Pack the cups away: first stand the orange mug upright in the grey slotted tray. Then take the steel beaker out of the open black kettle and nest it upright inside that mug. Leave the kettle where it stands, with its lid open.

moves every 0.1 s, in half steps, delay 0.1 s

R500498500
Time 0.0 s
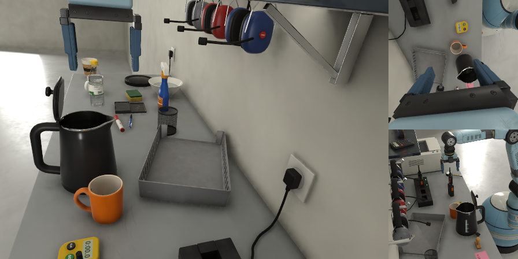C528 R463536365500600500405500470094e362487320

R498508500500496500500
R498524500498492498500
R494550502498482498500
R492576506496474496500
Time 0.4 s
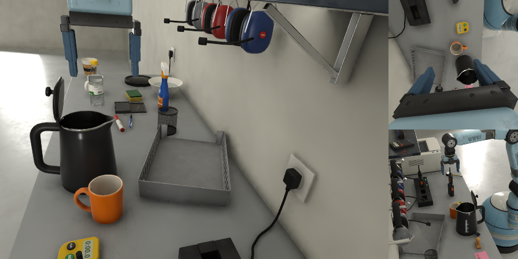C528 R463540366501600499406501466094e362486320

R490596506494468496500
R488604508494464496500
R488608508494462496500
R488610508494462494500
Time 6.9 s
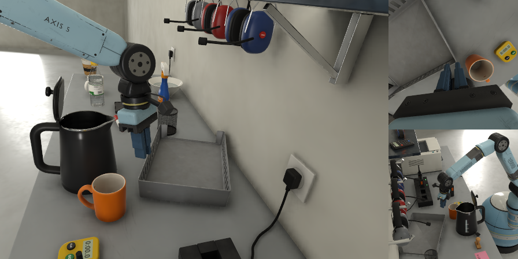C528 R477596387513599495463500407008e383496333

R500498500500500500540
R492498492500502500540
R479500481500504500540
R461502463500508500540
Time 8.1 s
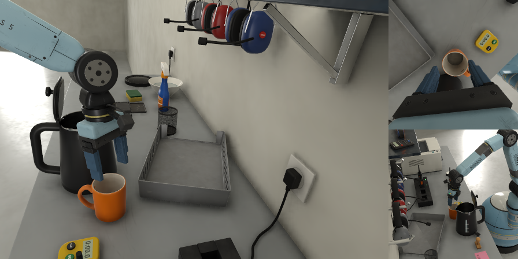C528 R460598372513599494453500412075e368489325

hold
hold
R500510500
R498524498
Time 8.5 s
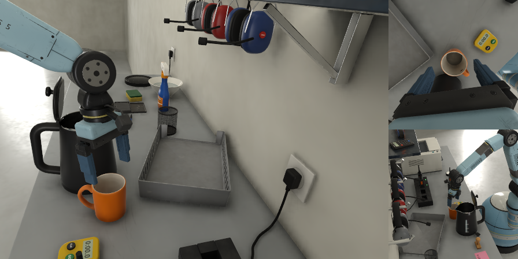C528 R460598371513599493453500412094e367489325

R498540498
R498550498
R500558500
R500556500
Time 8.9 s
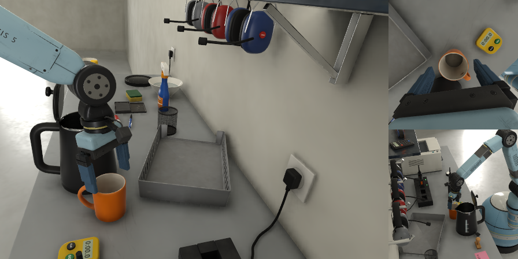C528 R459606371512599493453500412094e370490327

R500548500
R498538498
R500522498
R500512500
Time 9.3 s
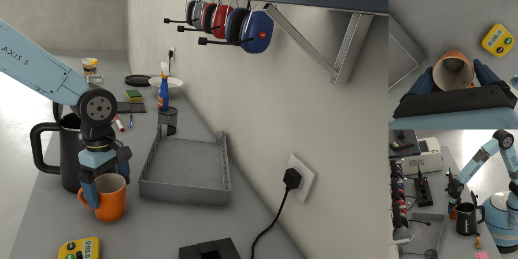C528 R459617371512599493453500412094e375492329

hold
hold
hold
R500498498500500500460
R500498498500500500460
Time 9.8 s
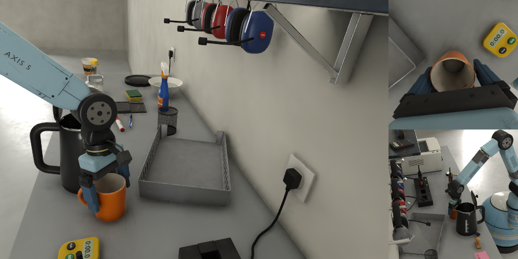C528 R459619371513599493453500412094e376493330

R500498500500500500460
R500498500500500500460
R500498500500500500490
R500498500500500500490
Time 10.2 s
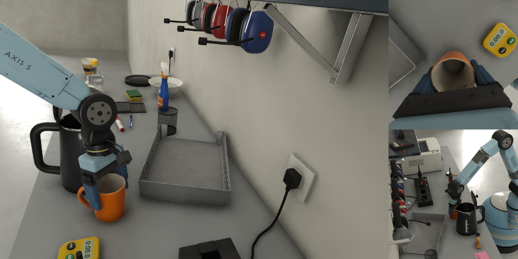C528 R459619371512599493453500412080e376493330

R500498500500500500490
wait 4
R500482500
R500460500
R500430498
R504408502
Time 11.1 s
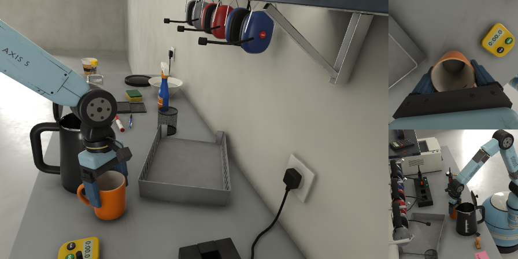C528 R459615371513599493453500412080e374492329

R521402517500494500500
R543418539500488500500
R566452558500482500500
R580482570500476500500
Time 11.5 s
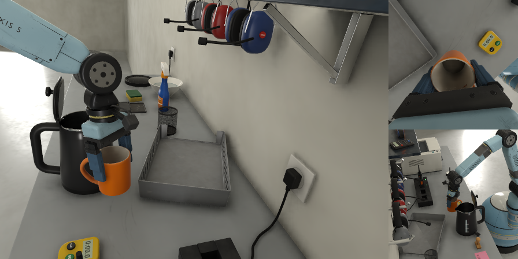C528 R463597375513599494456500410080e370490327

R586500576500474500500
R586502578500474500500e585548536
R584502576502474500500e583554536
R582502570502476500500e575556538
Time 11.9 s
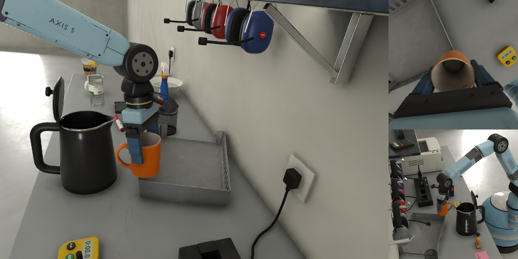C528 R480596391513599495473499404080e386499335

R564506560502480498500e561548534
R545514543500486498500
R525512521
R510510508
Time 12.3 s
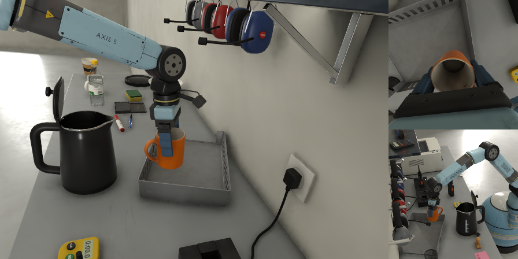C528 R494598403514599498488500401080e400509342

hold
hold
hold
R498508498
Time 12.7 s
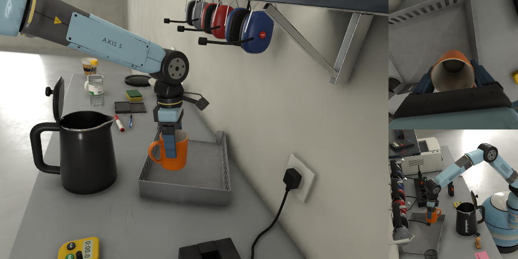C528 R496600404514599498488500401080e401510343

R498524498500498500500
R500544498
R500554498
R500554498
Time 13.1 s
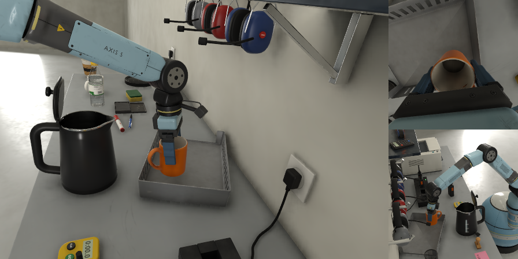C528 R496607404514599498489500401080e402511344

R500544500
R500530500
R500520500
R500508498
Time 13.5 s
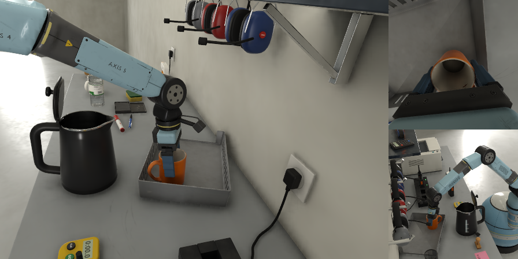C528 R495616404514599498489500401080e405514345

R500502498
hold
hold
R500500498500500500514
hold
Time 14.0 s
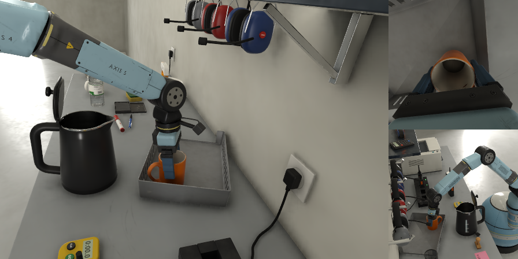C528 R495617404514599498489500401080e405514345

hold
hold
R500496500
hold
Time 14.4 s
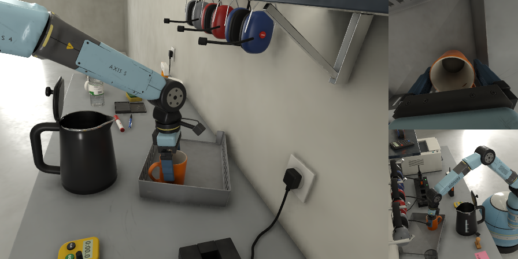C528 R495618404514599498489500401094e405514345

hold
hold
R500484500
R500466500
R500440498
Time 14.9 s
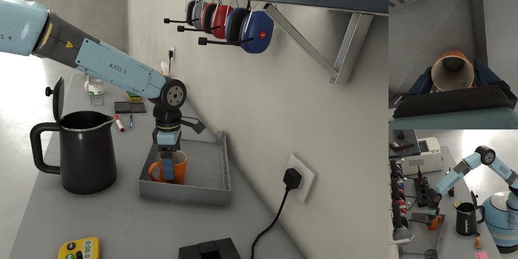C528 R495616404514599498489500401094e405514345

R498420498500502502460
R482406499498502504460
R462406499496504506460
R440414498494506510460
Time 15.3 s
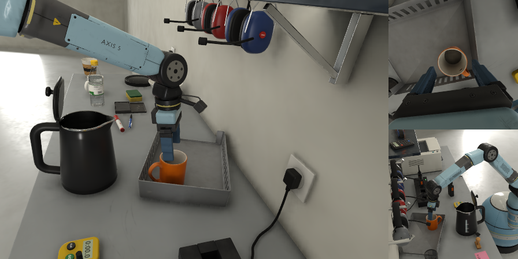C528 R493599404512599497488499401082e401510343

R426422496492510514460
R418428496492510514460
R412434499492510516462
R406444497490510516500
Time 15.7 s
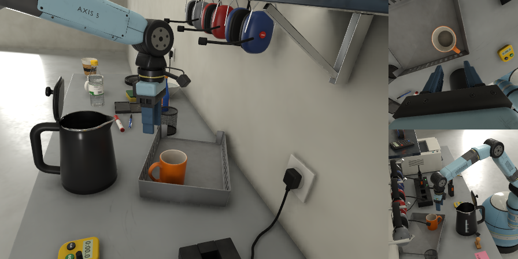C528 R477583403503600492482493402046e391503341

R398458495490510516500
R392474495490510516500
R394488495492510516500
R408498497492508514500
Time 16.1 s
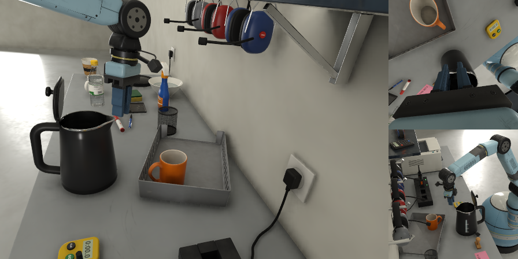C528 R456576402491599486476484404021e380497339

R424498496494506512500
R446500498496506508500
R462500497496504506500
R476500499
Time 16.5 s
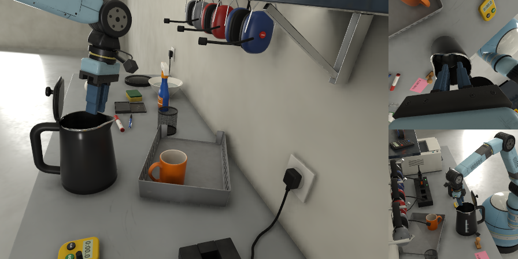C528 R441576402484597483473479406021e373493337

R484498500
R490496498500502502500
R494498498
hold
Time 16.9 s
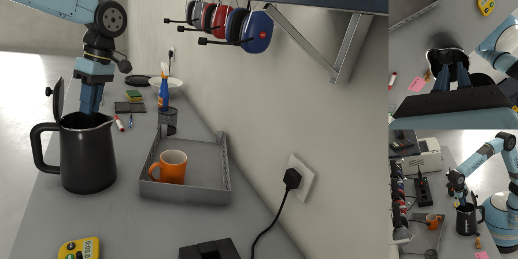C528 R438576402482597482472478407021e372493336

hold
hold
R494512494
R488526490
R484538488
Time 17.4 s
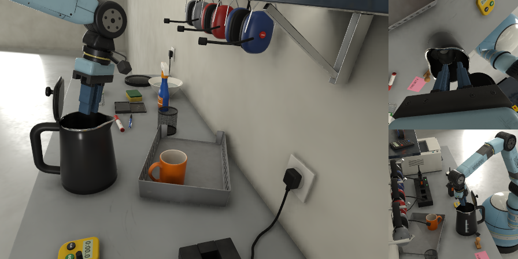C528 R438577401482597482472478407021e371492336

R484546488
R486554488
R488558488
R490556488
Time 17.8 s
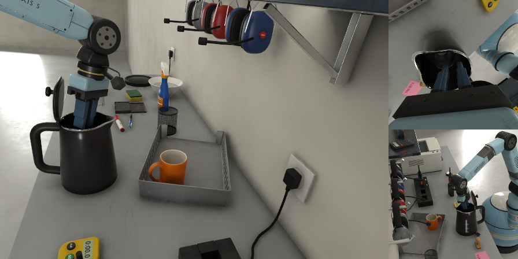C528 R434587399482597482472478407021e371492336

R490554488
R492546490
R492536492
R494526494
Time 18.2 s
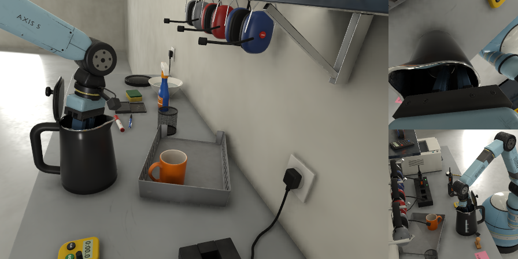C528 R432599397482597482472478407021e372493337

R496520494
R498512496
R498506498
R500502498
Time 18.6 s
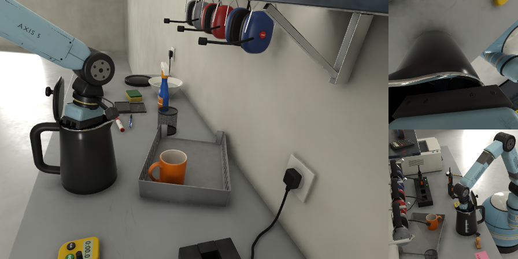C528 R431604396482597482472478407021e373493337

R500500498
R500498498500500500479
hold
hold
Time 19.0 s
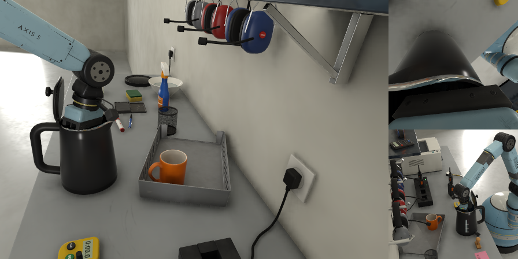C528 R431604396482597482472478407018e373493337

hold
hold
hold
R502484500498498502500
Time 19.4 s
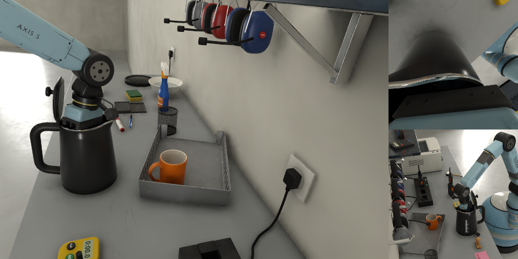C528 R431604396482597483472479406008e373493337

R504468500498496504500
R504450500498494504500
R506440502500494504500
R506432502502494504500
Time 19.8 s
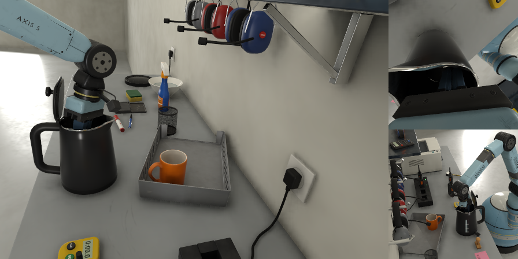C528 R432597396481596482475477406006e372493336

R508432502502494504500e498496484
R506428504502494504500
R506428502
R502424504502498502500
